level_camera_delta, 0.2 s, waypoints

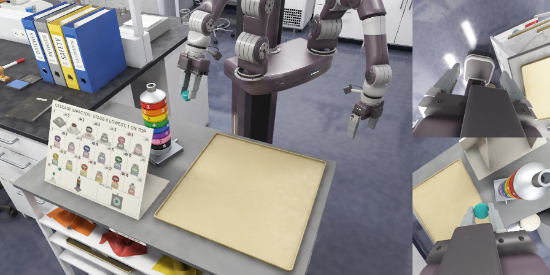R -83 574 962, -25 93 -27, -72 1 69, 32. L 538 770 989, 0 100 0, -87 0 -49, 94. Base. Camera 877, -2 62 78, 100 4 0

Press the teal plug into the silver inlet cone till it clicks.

R455475521501513501492 L500500500 B500500500
